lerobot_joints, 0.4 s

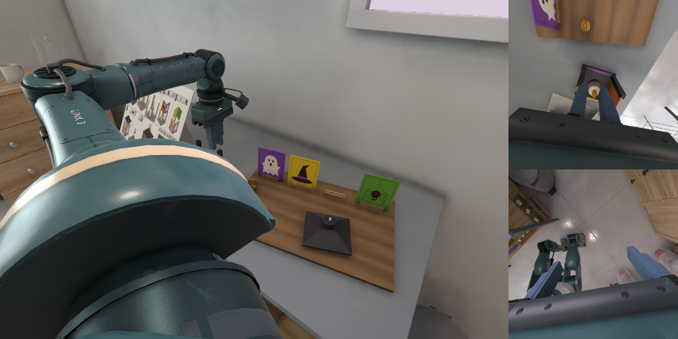R joints 169 83 -131 125 -59 115 -134, 270 -353 1143, 0 0 -100, 0 -100 0, 110. L joints 75 108 -78 84 94 -88 -83, 240 669 968, -1 1 -100, -86 -51 0, 20. Torso joints 387. Base. Head 64 37. Camera 68 78 1329, 35 72 -60, 90 -44 0
{"right_j1.pos": 169.0, "right_j2.pos": 82.6, "right_j3.pos": -130.7, "right_j4.pos": 125.2, "right_j5.pos": -59.3, "right_j6.pos": 115.3, "right_j7.pos": -133.8, "right_grip.pos": 100, "left_j1.pos": 74.9, "left_j2.pos": 108.3, "left_j3.pos": -78.3, "left_j4.pos": 84.3, "left_j5.pos": 94.4, "left_j6.pos": -88.1, "left_j7.pos": -83.0, "left_grip.pos": 18, "t1.pos": 386.5, "forward.pos": 0.0, "left.pos": 0.0, "turn_left.pos": 0.0, "pan.pos": 63.7, "tilt.pos": 36.9}

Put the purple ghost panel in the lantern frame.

{"right_j1.pos": 169.0, "right_j2.pos": 82.6, "right_j3.pos": -130.7, "right_j4.pos": 125.2, "right_j5.pos": -59.3, "right_j6.pos": 115.3, "right_j7.pos": -133.8, "right_grip.pos": 100, "left_j1.pos": 73.3, "left_j2.pos": 93.6, "left_j3.pos": -74.3, "left_j4.pos": 77.0, "left_j5.pos": 90.8, "left_j6.pos": -89.7, "left_j7.pos": -71.2, "left_grip.pos": 18, "t1.pos": 386.5, "forward.pos": -0.1, "left.pos": 0.0, "turn_left.pos": 0.0, "pan.pos": 63.6, "tilt.pos": 36.9}
